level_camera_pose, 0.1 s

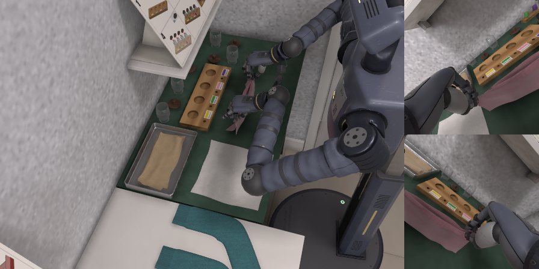R 136 1243 1253, -21 98 5, -95 -22 24, 0, tips 15 38 124, 21 51 126, 4 55 125, -13 47 121, -28 49 109. L 73 1243 1054, -21 98 8, 91 22 -35, 0, tips 15 -37 124, 21 -50 125, 4 -52 124, -13 -47 122, -28 -90 109. Base. Camera 1372, -4 79 61, 100 5 0
R534811563479598505405478524000t500500500i500500500m500500500r500500500l500500500 L518811514479598508591522465000t500500500i500500500m500500500r500500500l500500500 B500500500

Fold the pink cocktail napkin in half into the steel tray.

R531808562476597507406475524000t501508497i499493497l500501500 L516808512477597509590525465000t501491497i499506498
